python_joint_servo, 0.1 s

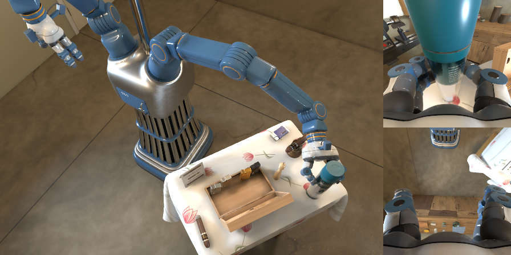R joints -37 28 15 61 -20 106 -42, 376 46 1382, 0 0 -100, 0 100 0, 115, tips 0 -72 116, 15 70 117, -15 70 117. L joints 81 48 -19 57 109 60 -30, 203 891 1074, 79 55 -26, 57 -82 0, 45, tips 0 36 115, 15 -32 117, -15 -32 117. Torso joints 246. Camera 657 758 1932, -40 -33 -85, -54 84 -8
right.servo_j([-0.638, 0.492, 0.268, 1.073, -0.357, 1.857, -0.733])
right.gripper.move(0.115)
right.move_thumb(0.000, -0.072, 0.116)
right.move_index(0.015, 0.070, 0.117)
right.move_middle(-0.015, 0.070, 0.117)
left.servo_j([1.414, 0.846, -0.330, 0.994, 1.897, 1.042, -0.526])
left.gripper.move(0.045)
left.move_thumb(0.000, 0.036, 0.115)
left.move_index(0.015, -0.032, 0.117)
left.move_middle(-0.015, -0.032, 0.117)
torso.move(0.246)

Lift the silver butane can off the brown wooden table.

left.gripper.move(0.030)
left.move_thumb(0.000, 0.017, 0.107)
left.move_index(0.015, -0.015, 0.110)
left.move_middle(-0.015, -0.014, 0.110)
